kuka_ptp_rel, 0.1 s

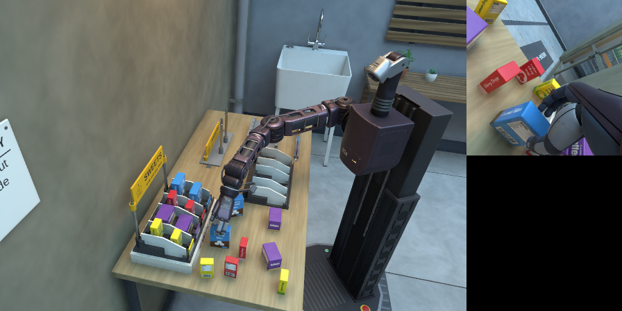R joints 83 5 -93 51 85 -44 -21, 648 84 92, 22 -11 -97, 44 90 0, 38, tips 12 13 105, 20 63 105, 5 63 105, -8 33 55, -17 33 50. Torso joints 677. Base. Camera 881 847 965, -27 -77 -58, -95 30 4

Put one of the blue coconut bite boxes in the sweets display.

PTP_REL {A1 -0.44, A2 -0.10, A3 0.02, A4 -0.30, A5 -0.16, A6 0.31, A7 -0.22}
GRIP(30.0)
SET_thumb({thumb_x 0.0, thumb_y 1.1, thumb_z 0.0})
SET_middle({middle_x 0.0, middle_y -1.5, middle_z 0.0})
